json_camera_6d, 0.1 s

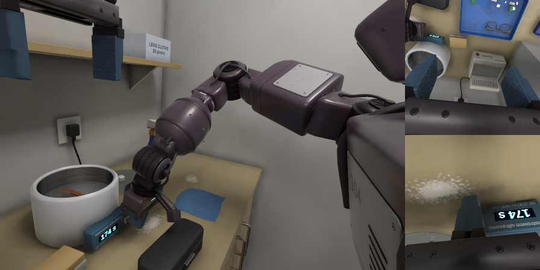R -170 221 572, -30 89 35, -39 22 -90, 0. L -142 -71 232, -9 96 26, -39 21 -90, 94. Camera 415, 9 -96 -26
{"right": {"position": [-0.170, 0.221, 0.572], "rotation": [0.870, 0.407, -0.278, -0.388, 0.217, -0.896], "gripper": 0.000}, "left": {"position": [-0.142, -0.071, 0.232], "rotation": [0.916, 0.181, -0.357, -0.391, 0.212, -0.896], "gripper": 0.094}}

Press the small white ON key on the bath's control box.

{"right": {"position": [-0.162, 0.223, 0.570], "rotation": [0.870, 0.407, -0.279, -0.389, 0.218, -0.895], "gripper": 0.000}, "left": {"position": [-0.142, -0.071, 0.232], "rotation": [0.916, 0.181, -0.357, -0.391, 0.212, -0.896], "gripper": 0.094}}
